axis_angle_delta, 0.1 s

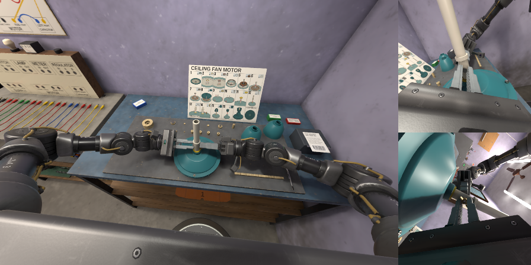R 445 24 127, 0 100 1, -67 0 75, 13. L 443 72 124, 0 -100 0, -88 0 -48, 11. Base. Head 6 50. Camera 127 8 587, 64 6 -77, 10 -100 0

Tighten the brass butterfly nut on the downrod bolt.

right position: -0.1 0.0 0.0; rotation: -0.63 -0.35 0.69 0.5; gripper: 0.0
left position: 0.0 0.0 0.1; rotation: -0.96 0.23 0.15 0.4; gripper: 0.0
base: 0.0 0.0 0.0
